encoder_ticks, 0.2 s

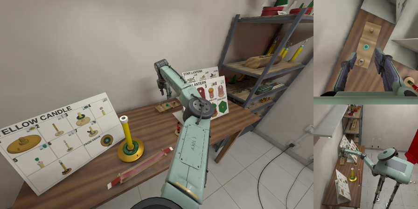R joints 32 99 -81 57 77 -93 -115, 940 -72 925, 26 -18 -95, -64 -76 -4, 50. Torso joints 596. Base. Camera 244 0 1342, 81 0 -59, 0 -100 0
2407,3179,1124,2698,2928,989,739,50,596,0,0,2048

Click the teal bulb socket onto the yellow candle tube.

2343,3168,1105,2570,2912,989,734,50,596,0,0,2048
